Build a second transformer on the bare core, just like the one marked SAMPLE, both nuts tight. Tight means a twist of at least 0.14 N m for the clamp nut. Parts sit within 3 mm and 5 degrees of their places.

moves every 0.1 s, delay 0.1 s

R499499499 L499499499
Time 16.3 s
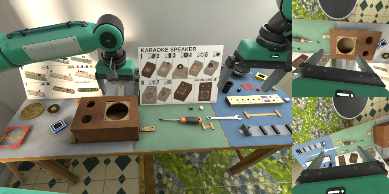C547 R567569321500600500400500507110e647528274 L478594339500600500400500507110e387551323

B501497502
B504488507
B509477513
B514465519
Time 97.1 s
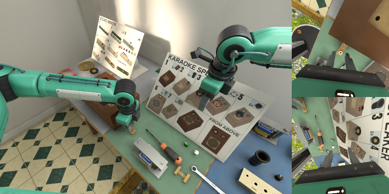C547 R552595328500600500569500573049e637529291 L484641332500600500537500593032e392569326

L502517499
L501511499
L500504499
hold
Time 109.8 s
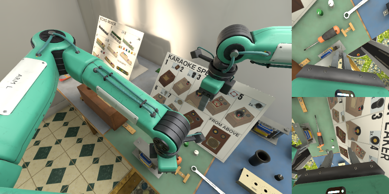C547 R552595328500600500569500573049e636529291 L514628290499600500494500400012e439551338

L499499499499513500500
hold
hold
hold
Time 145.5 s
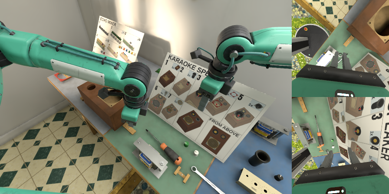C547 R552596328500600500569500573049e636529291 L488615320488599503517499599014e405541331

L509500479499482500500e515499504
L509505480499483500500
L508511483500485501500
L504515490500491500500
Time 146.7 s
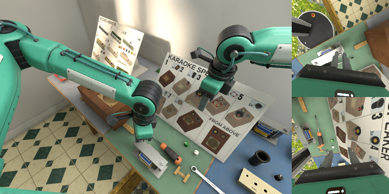C547 R552596328500600500569500573049e636529291 L494622309486599498482499598014e415544334

L499505499499500500500
L499511499498500500500
L499512499
L499510500
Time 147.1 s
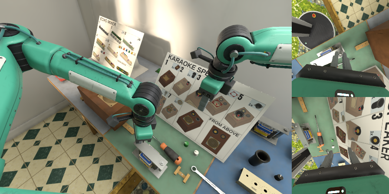C547 R552596328500600500569500573049e636529291 L493625309486599496482501598014e415546334

L500508499
L500506499
L499503499
L499502499500500500500
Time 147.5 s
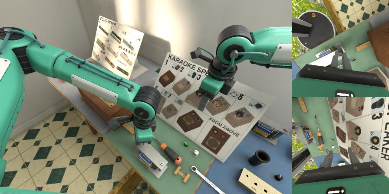C547 R552595328500600500569500573049e636529291 L494628309486599496483501598014e415549335

hold
hold
L499502500500500500510
L499502500500500500507
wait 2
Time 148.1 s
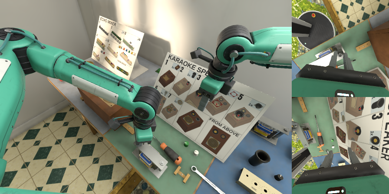C547 R552596328500600500569500573049e636529291 L493628310486599496483501598021e415549335

L500499498501500498500
L500498498502500494500
L499497499502500491500
L499498499502500490500
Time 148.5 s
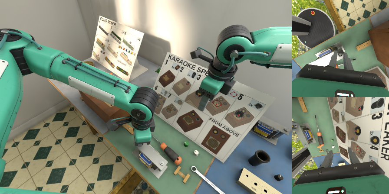C547 R552596328500600500569500573049e636529291 L493628309490599497483501598021e413549334

L499499499502489492500
L500499499501469496500e493502497
L500499499500455499500
L500499499500450501500
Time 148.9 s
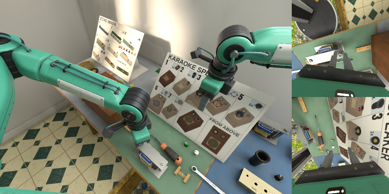C547 R552595328500600500569500573049e637529291 L494628309501600500455501589021e407551332

L499499499500449501500
L499499499500449500500
L499500499500449500500e497503500
L500500499500449500500
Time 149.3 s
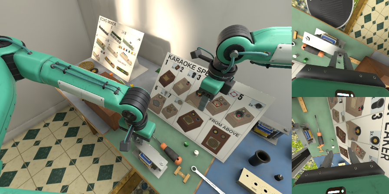C547 R552596328500600500569500573049e636529291 L493628309500600500406500535021e406553332

L500499499500456500500
L500499499500468500500
L499499499500485500487
L499500499500501500500
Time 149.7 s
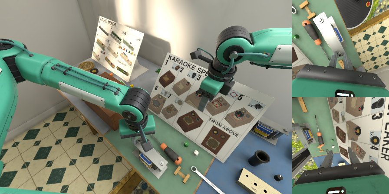C547 R552596328500600500569500573049e636529291 L494628309500600499402500480021e406555332

L499500499500519500500
L499500499500538500500e501495500
L499500499501549499500
L499500499501553500500
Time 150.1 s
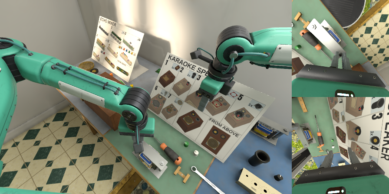C547 R552596328500600500569500573049e636529291 L494628309500600499400500507012e406554332

L499500499500553500500e501494500
L499500499500553500500
L499500499500553500500
L499500499500553500500
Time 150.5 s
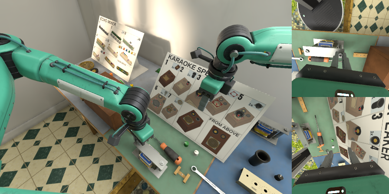C547 R552595328500600500569500573049e636529291 L494628309500600500442501581012e406551332

L499500499501553500500e503496500
L499500499501553500500
L499500499501553500500
L499500499500553500500e502495500
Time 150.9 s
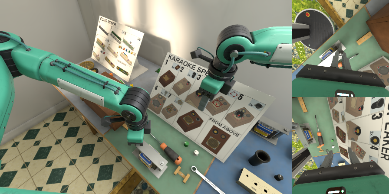C547 R552595328500600500569500573049e636529291 L494628309500600500515500599012e407550332

L499500499500553500500
L499500499501553500500
L499500499501553500500
L499500499500553500500e501495500
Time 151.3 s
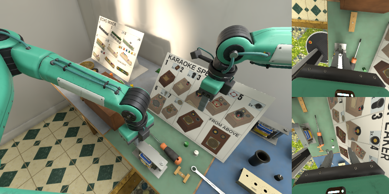C547 R552596328500600500569500573049e636529291 L494628309500600500580500560012e407548332

L499500499500554500500
L499500499500554500500
L499500499501553500500
L499500499501553500500e501495500
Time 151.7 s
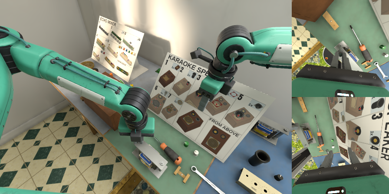C547 R552596328500600500569500573049e636529291 L493628309500600499599500486012e408547332

L499500499500553500500
L499500499500553500500
L499500499500553500500e500497500
L499500499500553500500
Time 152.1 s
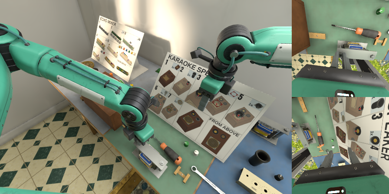C547 R552595328500600500569500573049e636529291 L494628309500600500560500420012e408545332

L499500499500545500500
L499499499500532500500
L499499499500519500500
hold
